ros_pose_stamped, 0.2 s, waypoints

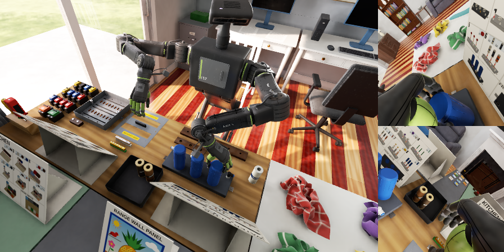R 430 -211 268, 0 -1 -100, 97 26 0, 52, tips 15 13 124, 21 80 126, 4 81 125, -12 81 122, -28 83 109. L 493 209 165, 1 0 -100, 14 -99 0, 54, tips 14 -12 124, 21 -80 125, 5 -81 126, -13 -76 121, -28 -78 109. Base. Camera 964 272 891, -63 -28 -72, -46 89 5
right_pose: {position: {x: 0.4304, y: -0.2113, z: 0.2675}, orientation: {x: 0.607, y: 0.794, z: -0.002, w: 0.005}}
right_gripper: {position: 0.0522}
right_thumb: {thumb_x: 0.0148, thumb_y: 0.0133, thumb_z: 0.1240}
right_index: {index_x: 0.0209, index_y: 0.0803, index_z: 0.1255}
right_middle: {middle_x: 0.0038, middle_y: 0.0806, middle_z: 0.1253}
right_ring: {ring_x: -0.0123, ring_y: 0.0807, ring_z: 0.1217}
right_little: {little_x: -0.0277, little_y: 0.0827, little_z: 0.1091}
left_pose: {position: {x: 0.4927, y: 0.2093, z: 0.1648}, orientation: {x: -0.998, y: -0.070, z: -0.004, w: 0.001}}
left_gripper: {position: 0.0537}
left_thumb: {thumb_x: 0.0137, thumb_y: -0.0119, thumb_z: 0.1244}
left_index: {index_x: 0.0210, index_y: -0.0803, index_z: 0.1255}
left_middle: {middle_x: 0.0046, middle_y: -0.0808, middle_z: 0.1257}
left_ring: {ring_x: -0.0125, ring_y: -0.0756, ring_z: 0.1215}
left_little: {little_x: -0.0276, little_y: -0.0776, little_z: 0.1090}
base: {forward: 0.0000, left: 0.0000, turn_left: 0.000}

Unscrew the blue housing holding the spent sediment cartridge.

right_pose: {position: {x: 0.4305, y: -0.2102, z: 0.2674}, orientation: {x: 0.605, y: 0.796, z: -0.003, w: 0.002}}
right_thumb: {thumb_x: 0.0149, thumb_y: 0.0130, thumb_z: 0.1240}
right_index: {index_x: 0.0209, index_y: 0.0802, index_z: 0.1255}
right_middle: {middle_x: 0.0039, middle_y: 0.0811, middle_z: 0.1252}
right_ring: {ring_x: -0.0123, ring_y: 0.0799, ring_z: 0.1217}
right_little: {little_x: -0.0276, little_y: 0.0829, little_z: 0.1091}
left_pose: {position: {x: 0.4933, y: 0.2110, z: 0.1642}, orientation: {x: -0.984, y: -0.179, z: -0.001, w: 0.000}}
left_gripper: {position: 0.0382}
left_thumb: {thumb_x: 0.0171, thumb_y: -0.0225, thumb_z: 0.1234}
left_index: {index_x: 0.0202, index_y: -0.0751, index_z: 0.1254}
left_middle: {middle_x: 0.0048, middle_y: -0.0773, middle_z: 0.1252}
left_ring: {ring_x: -0.0125, ring_y: -0.0754, ring_z: 0.1214}
left_little: {little_x: -0.0275, little_y: -0.0775, little_z: 0.1090}
base: {forward: 0.0000, left: -0.0001, turn_left: 0.000}
